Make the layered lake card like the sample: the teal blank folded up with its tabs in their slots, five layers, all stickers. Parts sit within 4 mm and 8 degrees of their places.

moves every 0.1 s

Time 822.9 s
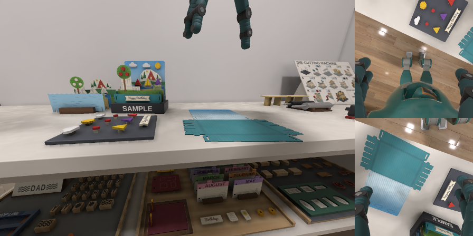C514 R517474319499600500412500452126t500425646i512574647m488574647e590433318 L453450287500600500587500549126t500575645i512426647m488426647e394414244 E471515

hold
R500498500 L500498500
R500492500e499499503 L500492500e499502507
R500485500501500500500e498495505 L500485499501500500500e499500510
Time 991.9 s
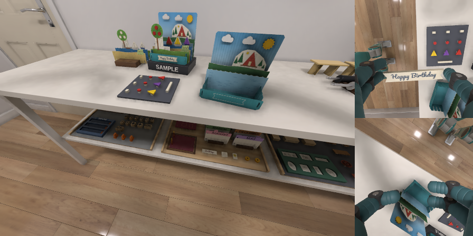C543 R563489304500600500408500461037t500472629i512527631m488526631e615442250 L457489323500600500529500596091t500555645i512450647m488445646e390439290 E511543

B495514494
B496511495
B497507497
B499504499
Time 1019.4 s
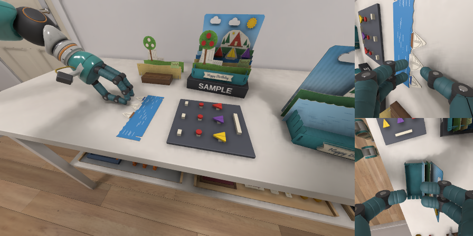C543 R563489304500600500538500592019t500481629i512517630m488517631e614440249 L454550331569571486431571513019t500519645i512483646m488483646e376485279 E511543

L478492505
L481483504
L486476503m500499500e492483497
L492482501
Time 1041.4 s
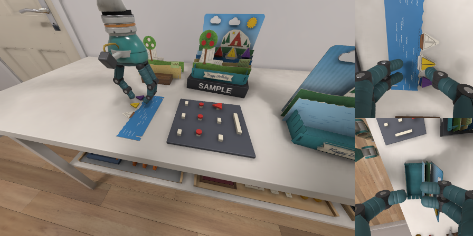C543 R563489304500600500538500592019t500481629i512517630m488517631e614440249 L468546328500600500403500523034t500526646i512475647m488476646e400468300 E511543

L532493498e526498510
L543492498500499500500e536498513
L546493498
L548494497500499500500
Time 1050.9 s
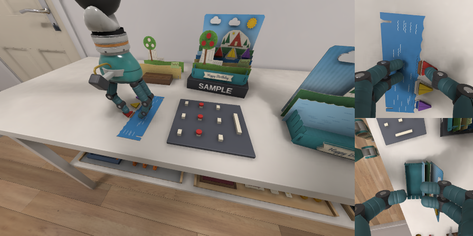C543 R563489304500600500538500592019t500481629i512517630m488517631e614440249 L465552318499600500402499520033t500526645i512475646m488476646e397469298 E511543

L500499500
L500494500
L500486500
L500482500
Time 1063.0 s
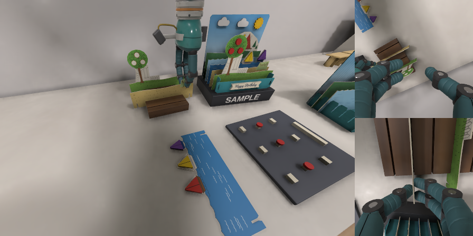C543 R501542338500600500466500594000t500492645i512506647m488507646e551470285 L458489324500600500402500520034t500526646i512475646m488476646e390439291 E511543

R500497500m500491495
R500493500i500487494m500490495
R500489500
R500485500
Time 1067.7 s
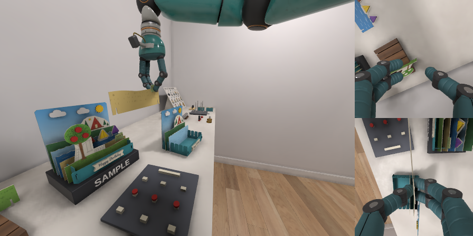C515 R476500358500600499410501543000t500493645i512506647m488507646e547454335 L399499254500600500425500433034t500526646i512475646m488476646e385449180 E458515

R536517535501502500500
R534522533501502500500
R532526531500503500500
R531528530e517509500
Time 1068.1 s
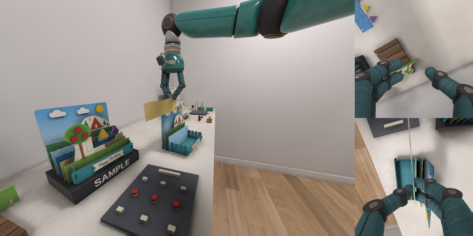C515 R492510373500600500411500546000t500493645i512506647m488507646e557458336 L399499254500600500425500433034t500526646i512475646m488476646e385449180 E458515

R531530530500502500500e514508500
R531531531500502500500
R531530530501502501500
R531530529501502500500
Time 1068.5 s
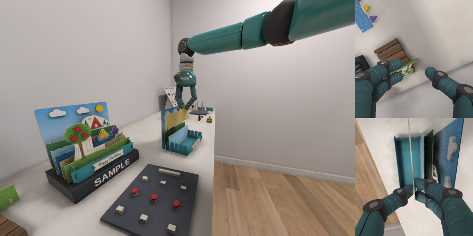C515 R506523386500600500413500549000t500493645i512506647m488507646e562463336 L399498254500600500425500433034t500526646i512475646m488476646e385449180 E458515

R529530528500502500500t500514493i500486493m500491496
R523528523500502500500
R516524517
R509514509
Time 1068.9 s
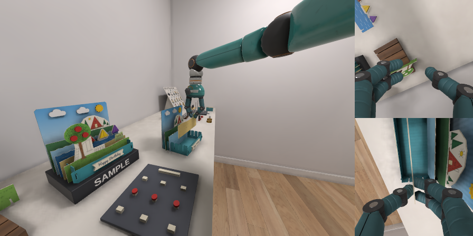C515 R516535396500600499414500551000t500493645i512506647m488507646e561469336 L399499254500600500425500433034t500526646i512475646m488476646e385449180 E458515

R503505503
hold
hold
R497506501501501501500
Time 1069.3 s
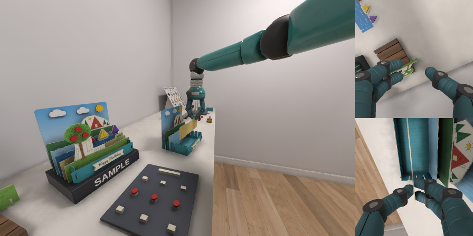C515 R517536397500600500414500551000t500493645i512506647m488507646e561470337 L399499254500600500425500433034t500526646i512475646m488476646e385449180 E458515

R494512502501501502500
R496515501501501502500
R499514500
R501514500501500502500
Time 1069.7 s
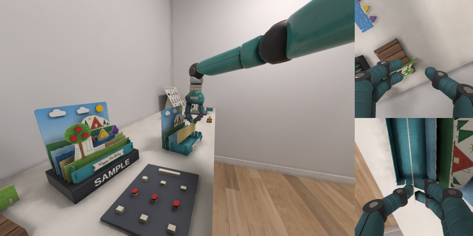C515 R516542398498600501415497552000t500493645i512506646m488507646e561473337 L399499254500600500425500433034t500526646i512475646m488476646e385449180 E458515

R501515500501500502500
R501515500
R499514500
R499512500
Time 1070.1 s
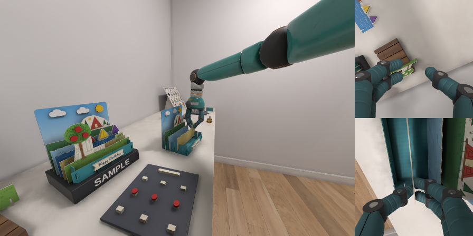C515 R516548398496600502415495552000t500493645i512506646m488507646e561476336 L399499254500600500425500433034t500526646i512475646m488476646e385449180 E458515

R499509500
R500507500e497500500
R500506500
hold
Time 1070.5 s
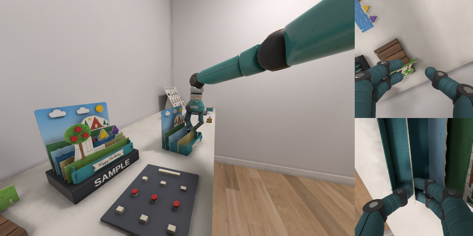C515 R515552398496600502415495552000t500493645i512506646m488507646e560477336 L399499254500600500425500433034t500526646i512475646m488476646e385449180 E458515

R500502500
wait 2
Rt500510495i500490495m500493497
Rt500504499i500497499m500497499
Rt500499500i500501500m500501500
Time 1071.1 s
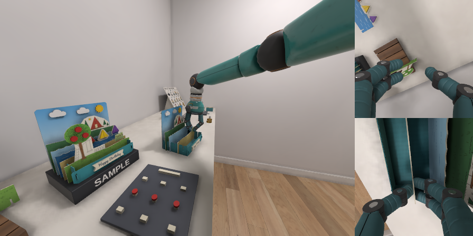C515 R515552398496600502415495552000t500493645i512506647m488507646e560477336 L399499254500600500425500433034t500526646i512475646m488476646e385449180 E458515

Rt500498500i500502500m500502500
Rt500497500i500503500m500503500
Rt500496500i500504500m500504500
Rt500495500i500505500m500504500
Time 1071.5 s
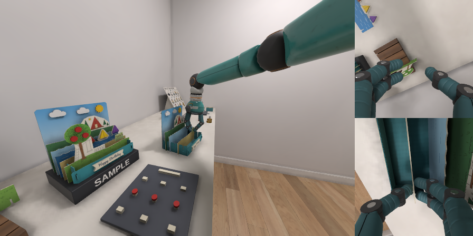C515 R515552398496600502415495552003t500489646i512509647m488510646e560477336 L399499254500600500425500433034t500526646i512475646m488476646e385449180 E458515

hold
hold
hold
R500499500
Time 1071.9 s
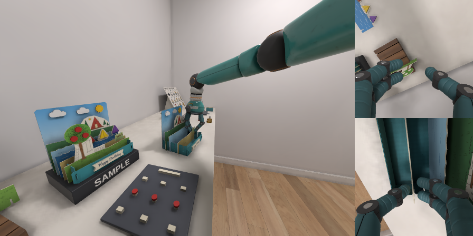C515 R515552398496600502415495552010t500486646i512513647m488513646e560477336 L399499254500600500425500433034t500526646i512475646m488476646e385449180 E458515

R500494500
R501488499
R501479499
R501474499
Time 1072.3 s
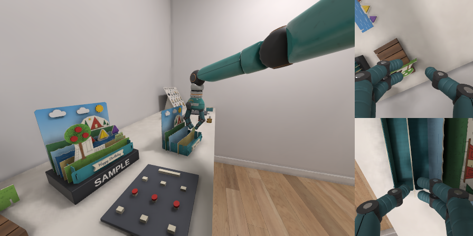C515 R516547397496600502415495552010t500485646i512513647m488513646e561474336 L399499254500600500425500433034t500526646i512475646m488476646e385449180 E458515

R501482500
R500493500
R500500500
hold
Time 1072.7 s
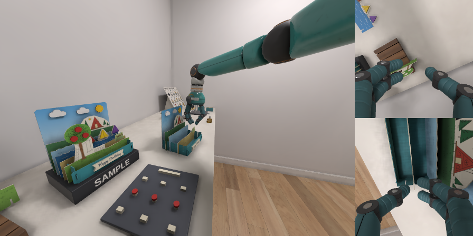C515 R516542397496600502415495552010t500485646i512513647m488513646e562472336 L399499254500600500425500433034t500526646i512475646m488476646e385449180 E458515

hold
hold
E507505
E529517
E560535
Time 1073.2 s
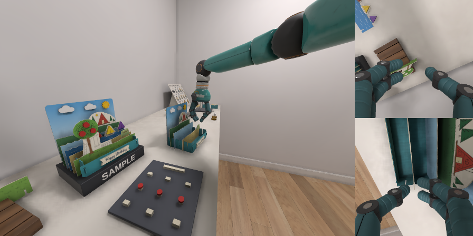C517 R527542396496600502418495557010t500485646i512513647m488513646e569472332 L401498261500600500421500438034t500526646i512475646m488476646e382448188 E462517

E594554
E621570
E637580
E640582
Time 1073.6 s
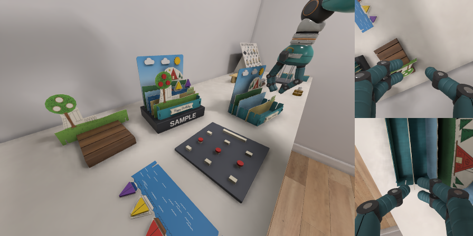C534 R605536360498600504457495590010t500485646i512513647m488513646e610466284 L429492304500600500401500485034t500526646i512475646m488476646e376442250 E491534

E629575
E606561
E572542
hold
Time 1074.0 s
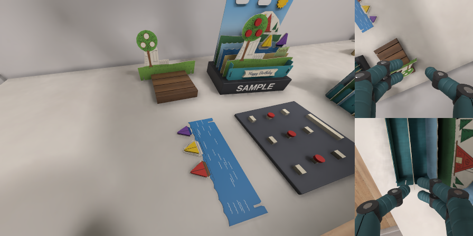C549 R649531304500600505499495600010t500485646i512513647m488513646e621461233 L466487328500600500404500528034t500526646i512475646m488476646e396437301 E516549

hold
hold
hold
hold
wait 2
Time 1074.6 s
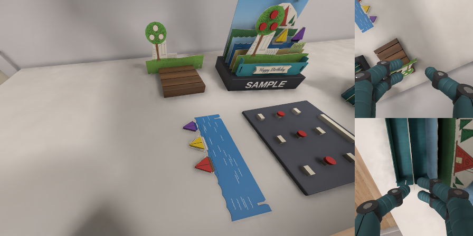C550 R651531299500600505503495600010t500485646i512513647m488513646e621461229 L469487329500600500405500531034t500526646i512475646m488476646e398437305 E518550

R485496494500498500500t500492500i500508500m500508500
R469492487500496500500t500490500i500510500m500510500
R459493481500495500500i500509500m500509500
R457498480499495500500
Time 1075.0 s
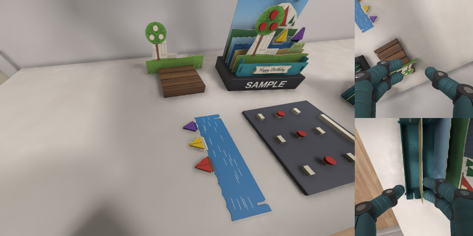C550 R638528294500600505497495600029t500476646i512522647m488522646e624457220 L469487329500600500405500531034t500526646i512475646m488476646e398437305 E518550

R472500487499496500500
R490500496
R499500500
hold
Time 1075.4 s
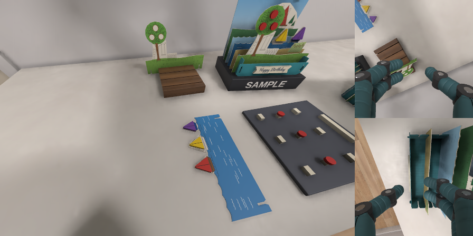C550 R633528291500600504494496600031t500476646i512523647m488523646e625455215 L469487329500600500405500531034t500526646i512475646m488476646e398437305 E518550

hold
Rt500492502i500507502m500507502
Rt500477505i500524504m500524505
Rt500462503i500538502m500538503
Rt500459498i500538499m500538499
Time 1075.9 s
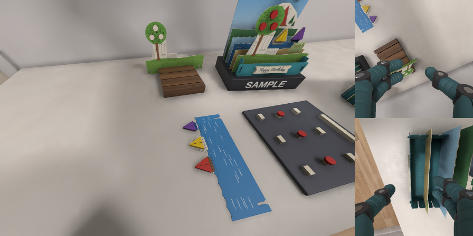C550 R633528291500600504494496600073t500454650i512545651m488545651e625455216 L469487329500600500405500531034t500526646i512475646m488476646e398437305 E518550

Rt500471495i500529495m500529495
Rt500484495i500516496
hold
Rt500497499
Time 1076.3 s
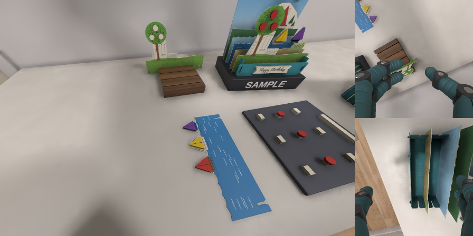C550 R633528291500600504494496600126t500425645i512573647m488573647e625455216 L469487329500600500405500531034t500526646i512475646m488476646e398437305 E518550

Rt500499500
R497500500t500506500i500496500m500496500
R485496500500499500500t500513500i500488500m500488500e500494500
R471493501500497500500t500512500m500488500
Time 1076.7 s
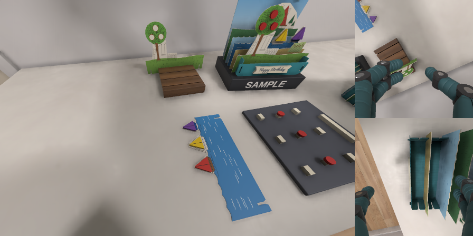C550 R630528291500600504494496600120t500431646i512568647m488568647e625454215 L469487329500600500405500531034t500526646i512475646m488476646e398437305 E518550

R458497501500495500500t500510500i500490500m500489500
R451502501499494499500t500507500i500489500m500489500
R448506501499493499500t500506500i500489500m500489500
R448508502499493500500t500505500i500489500m500489500
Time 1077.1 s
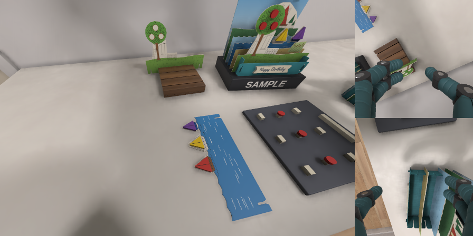C550 R610528292501600504485497599094t500442646i512554647m488553647e625454218 L469487329500600500405500531034t500526646i512475646m488476646e398437305 E518550

R447508501499493500500t500506500i500489499m500489498e496504517
R447508501500493500500t500507500i500489494m500489493e494504520
R448507502500493500500t500508500i500488489m500488488
R449507501499493500500t500509498i500488485m500488486
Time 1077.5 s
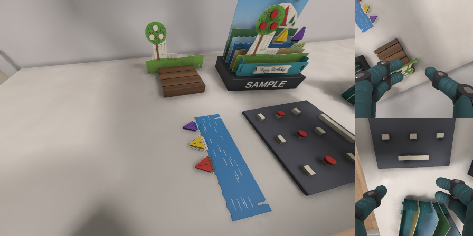C550 R586531292500600503474497597072t500450646i512539641m488538640e622457226 L469487329500600500405500531034t500526646i512475646m488476646e398437305 E518550

R448508501499493500500t500509494i500489489m500489490
R449507502500494500500t500509491i500490494m500490495
R449507502499494500500t500510488i500497498m500498498
R448508501499493501500t500511489i500495500m500496500e480510534
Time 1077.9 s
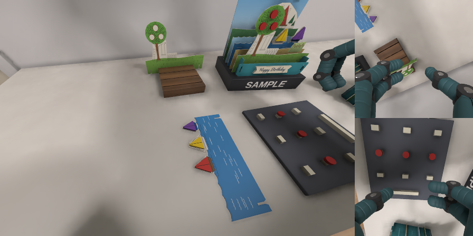C550 R563534293500600502465498594047t500462637i512527631m488527631e616462240 L469487329500600500405500531034t500526646i512475646m488476646e398437305 E518550

R448508501500493500500t500510493m500497500e477509534
R448507502500493500500t500507497i500497500
R448506502500493500500t500506499
R448508501499493500500t500495503i500498499m500498499
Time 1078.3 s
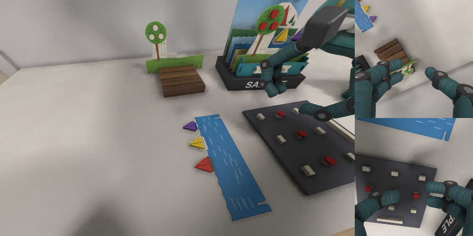C550 R540537293500600502455499589034t500473630i512524631m488524631e604467255 L469487329500600500405500532034t500526646i512475646m488476646e398437305 E518550

R448508501499494500500t500502500i500499500m500499500
R448507502500494500500
R449506502500493501500e460507526
R450507501500493501500
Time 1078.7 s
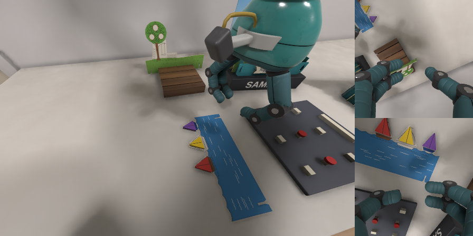C550 R517541293500600500446500584032t500474630i512523631m488523630e587471268 L469487329500600500405500531034t500526646i512475646m488476646e398437305 E518550

R456506501500494500500
R465505501500496500500t500501500
R480503501500498500500
hold
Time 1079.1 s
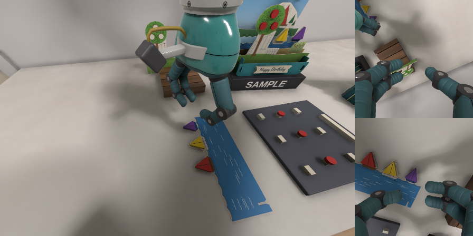C550 R502543294500600500441500581031t500475630i512523631m488523630e574474274 L469487329500600500405500531034t500526646i512475646m488476646e398437305 E518550

hold
hold
hold
hold
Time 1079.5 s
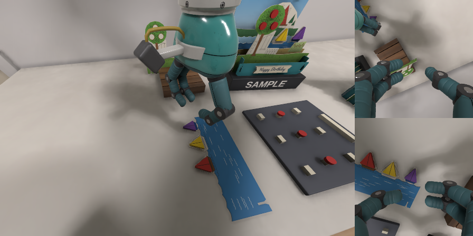C550 R502543294500600500441500581031t500475630i512523631m488523630e574474274 L469487329500600500405500531034t500526646i512475646m488476646e398437305 E518550

R500509497500499501500
R499519494
R499523494
R499522497
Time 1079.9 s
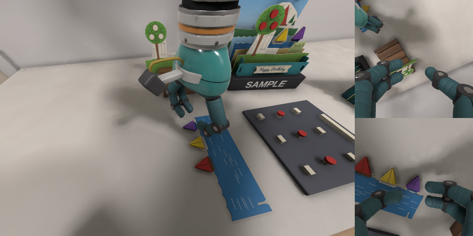C550 R502550292499600500440499580031t500475630i512523631m488523630e574478273 L469487329500600500405500531034t500526646i512475646m488476646e398437305 E518550

R500519498
R500514499
R500507500
hold
